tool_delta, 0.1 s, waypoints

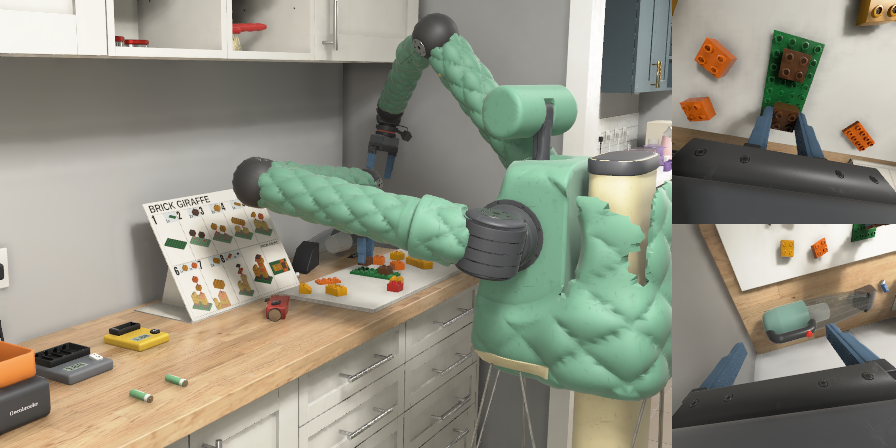R 134 317 2628, -17 98 -6, -52 -14 -84, 110. L 86 516 2326, 0 100 0, -55 0 -84, 30. Camera 576, 0 18 98, 100 0 0

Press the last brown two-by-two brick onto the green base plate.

R500499500501500500500 L499497505500500500493
